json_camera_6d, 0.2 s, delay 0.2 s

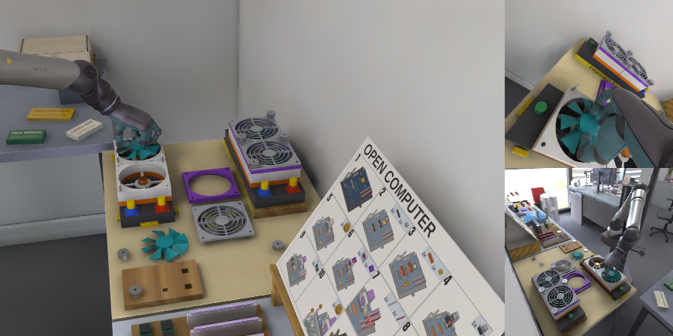R -284 -52 1498, -2 83 56, 98 -8 17, 20, tips 15 22 107, 17 70 108, 6 44 65, -10 42 57, -22 41 52. Base. Camera 848, 2 -84 -54
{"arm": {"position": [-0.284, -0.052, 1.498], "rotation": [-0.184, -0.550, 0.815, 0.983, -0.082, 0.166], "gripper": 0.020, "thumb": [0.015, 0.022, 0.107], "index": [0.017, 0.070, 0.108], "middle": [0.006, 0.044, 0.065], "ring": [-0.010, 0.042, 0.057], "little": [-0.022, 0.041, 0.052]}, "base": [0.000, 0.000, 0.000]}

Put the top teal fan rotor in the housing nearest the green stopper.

{"arm": {"position": [-0.285, -0.040, 1.507], "rotation": [-0.184, -0.552, 0.813, 0.983, -0.084, 0.165], "gripper": 0.006, "thumb": [0.015, 0.025, 0.106], "index": [0.018, 0.066, 0.106], "middle": [0.006, 0.044, 0.065], "ring": [-0.010, 0.042, 0.057], "little": [-0.021, 0.040, 0.053]}, "base": [0.000, 0.000, 0.000]}
